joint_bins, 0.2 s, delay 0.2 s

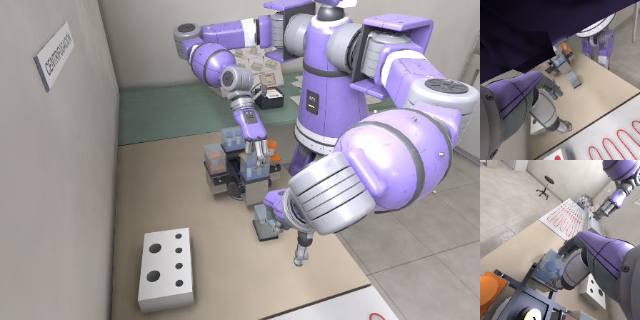R joints 96 35 -101 129 60 -45 27, 305 52 184, 4 4 -100, 22 97 5, 44, tips 15 17 124, 24 76 125, 6 76 125, -10 43 55. L joints 100 52 -90 50 124 -103 -108, 467 369 251, 0 0 -100, 34 94 0, 61, tips 15 -9 124, 24 -84 125, 6 -84 126, -10 -40 66. Torso joints 526. Base. Camera 733 610 657, -46 -68 -56, -83 56 0

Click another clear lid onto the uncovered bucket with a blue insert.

132 122 127 119 143 128 120 77 129 128 128 128 128 128 128 129 129 128 128 128 128 128 128 128 128 128 128 162 128 128 128 128 128 128 128 128 128 128 128 128 128 128 128 128
